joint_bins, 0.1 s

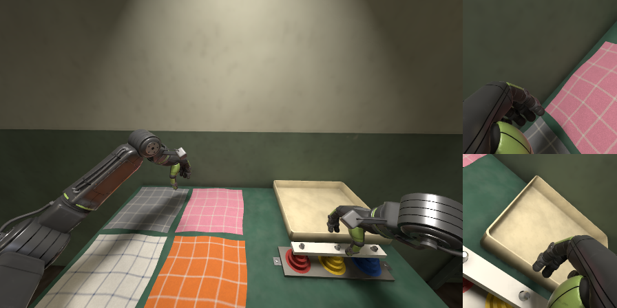R joints 122 79 -113 134 -112 70 -121, 403 -286 914, 0 0 -100, 100 1 0, 50, tips 14 14 124, 24 79 126, 6 79 125, -10 40 66, -22 39 59. L joints 75 39 -50 86 61 -84 20, 601 216 951, 0 0 -100, -96 27 0, 60, tips 15 -10 125, 21 -84 126, 4 -84 125, -12 -85 122, -27 -87 109. Torso joints 307. Base. Camera 114 3 1307, 90 4 -44, 4 -100 0

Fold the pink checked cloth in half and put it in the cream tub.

128 128 128 128 128 128 128 133 128 128 128 128 128 128 128 128 128 128 128 128 128 128 128 128 128 128 128 128 128 128 160 128 128 128 128 128 128 128 128 128 128 128 128 128 128 128 128 128 128 128
